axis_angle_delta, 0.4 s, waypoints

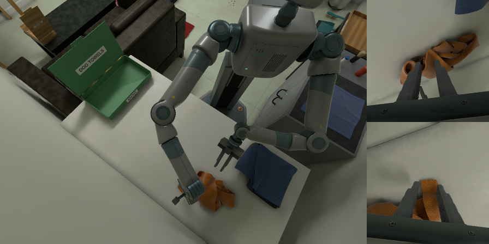R 743 -324 69, 6 -17 -98, -84 -53 4, 39. L 601 -129 87, 66 -26 -70, 56 80 23, 29. Base. Camera 722 -350 1112, -34 -1 -94, -10 99 3

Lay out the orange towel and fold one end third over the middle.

right position: 0.3 0.4 -2.2; rotation: -0.18 0.22 0.96 17.2
left position: 3.7 -1.6 -2.0; rotation: -0.60 0.23 0.76 20.7
base: 0.0 0.0 0.0
